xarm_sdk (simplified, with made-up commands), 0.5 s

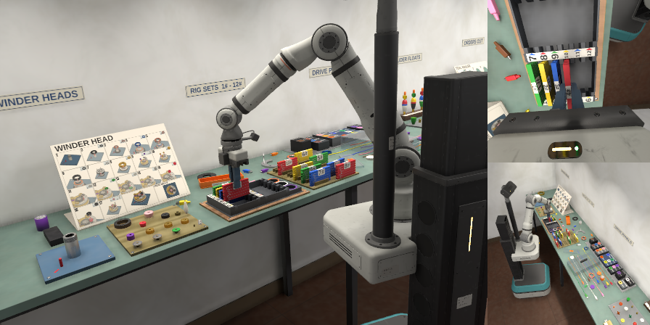R 311 440 75, 0 0 -100, -95 -30 0, 9. Base. Camera -875 728 509, 93 -25 -28, -29 -95 -8
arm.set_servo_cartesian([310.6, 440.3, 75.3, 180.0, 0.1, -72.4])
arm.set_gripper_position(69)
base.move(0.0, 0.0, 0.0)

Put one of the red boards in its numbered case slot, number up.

arm.set_servo_cartesian([310.5, 440.1, 50.5, 180.0, 0.1, -72.4])
arm.set_gripper_position(184)
